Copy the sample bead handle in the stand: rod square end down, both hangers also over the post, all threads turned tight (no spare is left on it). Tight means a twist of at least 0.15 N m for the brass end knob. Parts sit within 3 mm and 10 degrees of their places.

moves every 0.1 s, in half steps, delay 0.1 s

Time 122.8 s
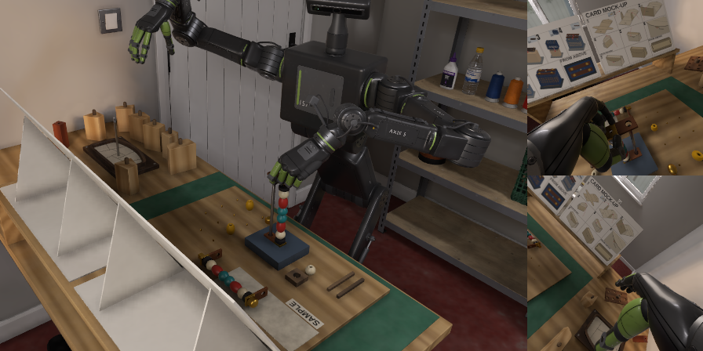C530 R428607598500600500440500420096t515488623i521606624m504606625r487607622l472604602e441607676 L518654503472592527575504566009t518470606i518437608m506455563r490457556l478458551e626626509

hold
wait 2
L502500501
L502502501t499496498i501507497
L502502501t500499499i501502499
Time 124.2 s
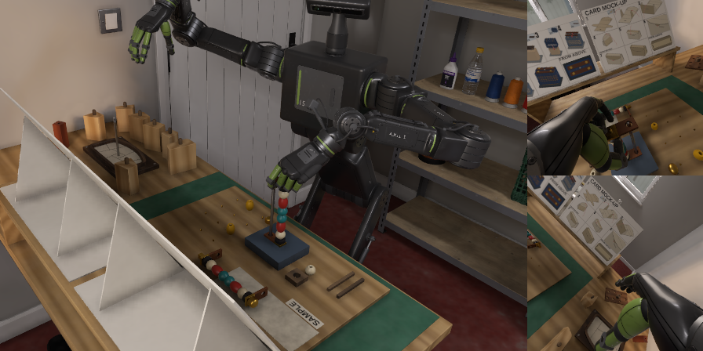C530 R428607598500600500440500420096t515488623i521606624m504606625r487607622l472604602e441607676 L518656503472592527575504566020t517478607i517428608m506457569r490459561l478460555e626627509

L506470515492504494500m500499503r500500502l500500502
L505460540487504489500t500501500r500500502
L502462564483506486500
L500488581482508482500r500501501l501500501
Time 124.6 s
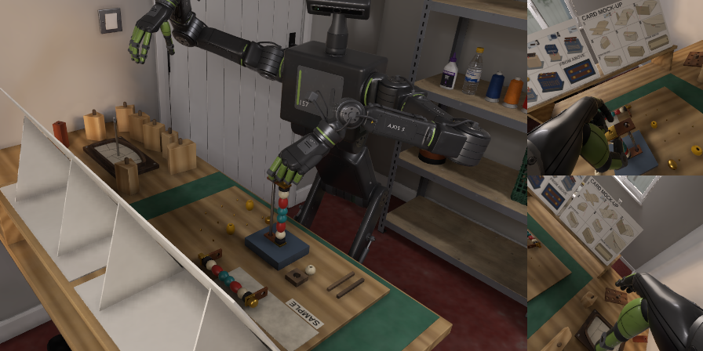C530 R428607598500600500440500420096t515488623i521606624m504606625r487607622l472604602e441607676 L519651506476594523577504564021t517478606i517428608m506456574r490459564l478460558e624624508

L500524587480510481500r500501501e455482490
L502558579480510481500r500501501e455496490
L504578565480510481500e448506492
L506596548482508482500
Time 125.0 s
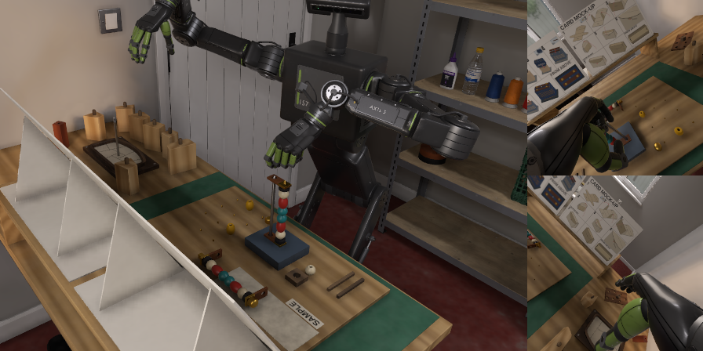C530 R428607598500600500440500420096t515488623i521606624m504606625r487607622l472604602e441607677 L519655523490599510581502558021t517479606i517428608m506456574r490460566l479460559e616620506

L503600530487506489500
L498604513494504493500
L494604502
L491600496
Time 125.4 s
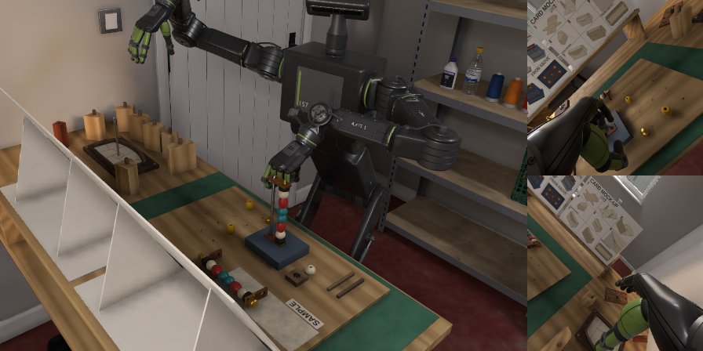C530 R428607598500600500440500420096t515488623i521606624m504606625r487607622l472604602e441608676 L520677530500600500584500554021t517479606i517428608m506456574r490460566l479460559e608628505

L485590498e485546504
L487566504499500502500
L490542507
L496520507
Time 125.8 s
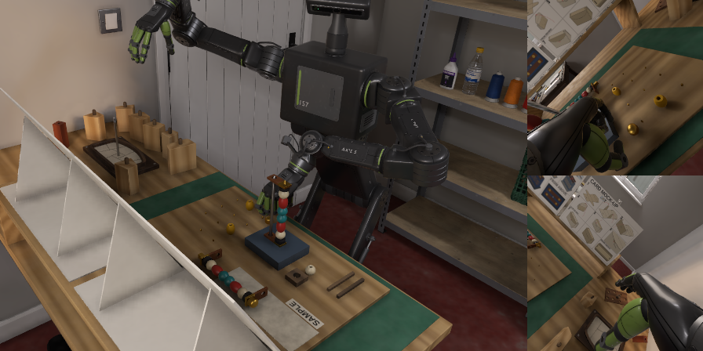C530 R428606598500600500440500420096t515488623i521606624m504606625r487607622l472604602e441607676 L517696530501600500584499554021t517479606i517428608m506456574r490460566l479460559e605638506

hold
hold
hold
hold
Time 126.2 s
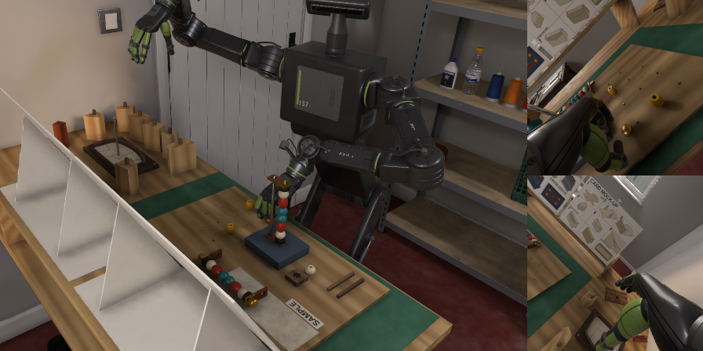C530 R428607598500600500440500420096t515488623i521606624m504606625r487607622l472604602e441607676 L516699531500600500584500554021t517479606i517428608m506456574r490460566l479460559e604640507

L501504504
L498512509
L495518512
L493520512
L496522509
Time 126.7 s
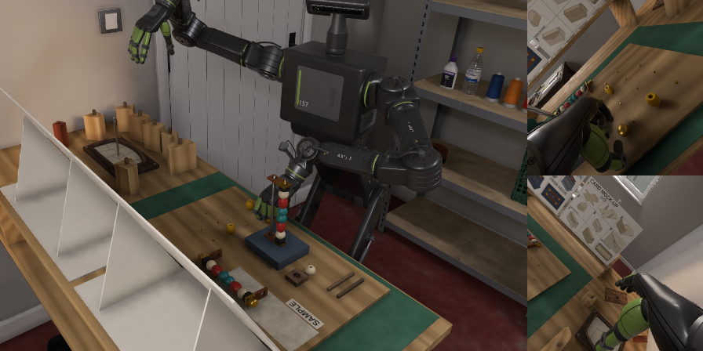C530 R428607598500600500440500420096t515488623i521606624m504606625r487607622l472604602e441607676 L515701532500600500584500554021t517479606i517428608m506456574r490460566l479460559e602642507

L499522504
L501512502
hold
hold
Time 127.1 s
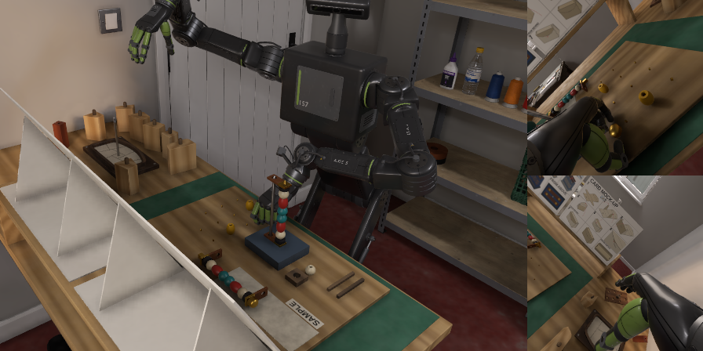C530 R428607598500600500440500420096t515488623i521606624m504606625r487607622l472604602e441607676 L514706534500600500584500554021t517479606i517428608m506456574r490460566l479460559e601645508

Lt500495500i501505500
hold
Li501505500
Lt500498500i500505500
Lt500498500i500505500
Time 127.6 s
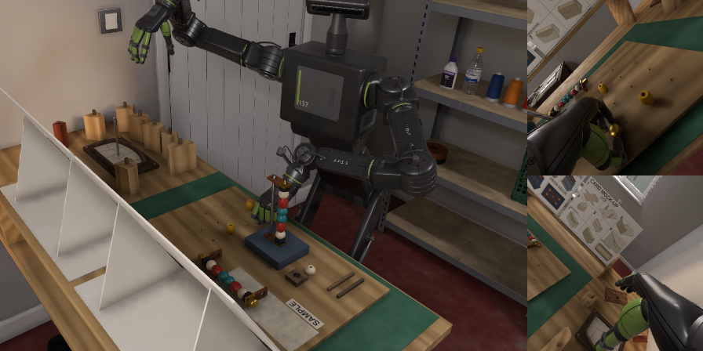C530 R428607598500600500440500420096t515488623i521606624m504606625r487607622l472604602e441607676 L514706534500600500584500554014t517474606i518433608m506456574r490460566l479460559e601645508

Lt500498500i500505500
Lt501497500i501505500
Lt500500499i500502499
Lt500497498i501504497m500500498r500500498l500500499
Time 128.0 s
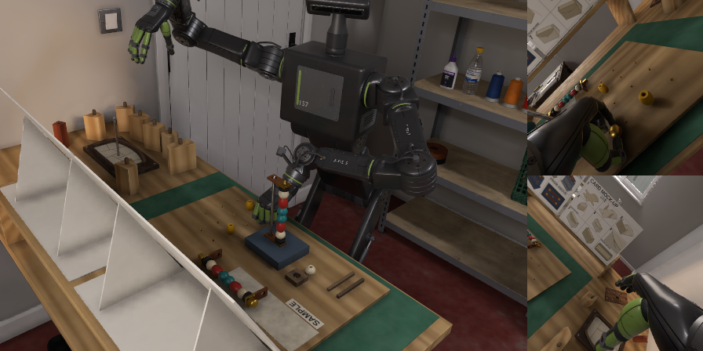C530 R428607598500600500440500420096t515488623i521606624m504606625r487607622l472604602e441607676 L514706534500600500584500554010t517472607i518438609m506457574r490460566l479460559e601645508

Lt500494497i501506496m500500497r500500497l500500497
L504496501t500493498i501507497m500500497r500500497
L506484500500494500500t500493498i501508497m500500497r500500497l501500498
L508468500501488502500m500500497r500500497l501499498
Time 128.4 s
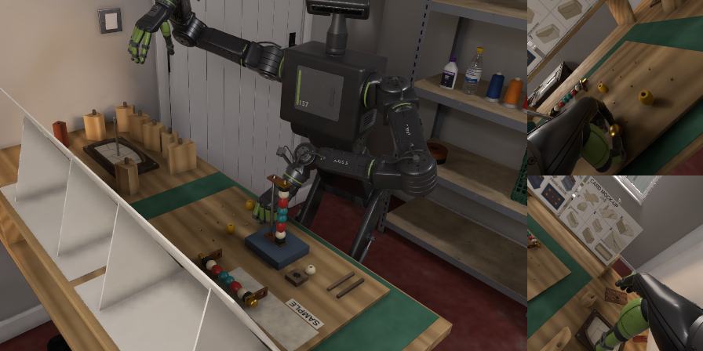C530 R428607598500600500440500420096t515488623i521606624m504606625r487607622l472604602e441607676 L514706534500600500584500554008t517471606i518438608m506456571r490460563l479460557e601645508

L517444501501480502500i502509496m500500497r500500497l501499498e496476495
L525424501500472500500t501494497m500500497r500500497l500500498e493464491
L529408500500468500500m500500497r500499497l500500498e486456494
L529402500500464500500e481454493
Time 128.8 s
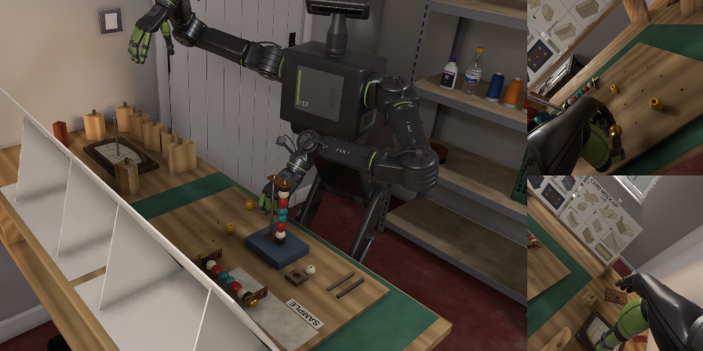C530 R428607598500600500440500420096t515488623i521606624m504606625r487607622l472604602e441607676 L517697534500600500577500563008t517470607i518438608m506456568r490460560l479460554e600641507

L526398497500464500500m500500497r500499498l500499498e479452493
L523398493499464498500e476448495
L518400484501464498500e478432496
L512402476502464499500m500499499r499499499l500499499e486404502
